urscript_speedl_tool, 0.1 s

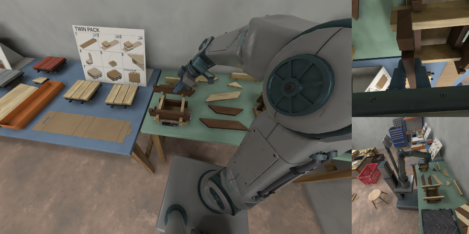R 1 395 434, -54 84 8, -15 0 -99, 14. Base. Camera 1320, 0 83 56, 100 0 0

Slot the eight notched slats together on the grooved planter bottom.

speedl(in_tool([0.001, 0.001, 0.006, 0.00, 0.00, 0.00]), a=5)
rq_move(255)
set_base([0.000, 0.000, 0.00])
